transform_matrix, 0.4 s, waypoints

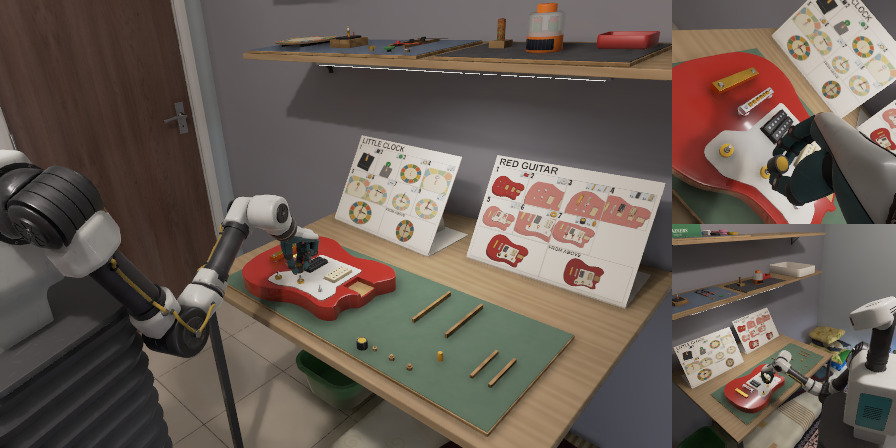R 550 -241 882, 1 0 -100, 100 -6 1, 15, tips 15 31 124, 25 62 126, 6 61 125, -10 43 56, -22 42 51. Base. Camera -417 -850 1504, 81 42 -41, 42 -90 -8
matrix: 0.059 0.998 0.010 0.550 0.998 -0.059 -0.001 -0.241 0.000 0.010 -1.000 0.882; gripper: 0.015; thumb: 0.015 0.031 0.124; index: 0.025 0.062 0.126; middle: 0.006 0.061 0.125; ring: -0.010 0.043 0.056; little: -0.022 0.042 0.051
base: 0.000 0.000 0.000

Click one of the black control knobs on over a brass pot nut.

matrix: 0.057 0.998 0.020 0.549 0.998 -0.057 -0.003 -0.242 -0.002 0.020 -1.000 0.878; gripper: 0.000; thumb: 0.017 0.048 0.119; index: 0.022 0.051 0.122; middle: 0.006 0.054 0.122; ring: -0.010 0.044 0.056; little: -0.021 0.041 0.052
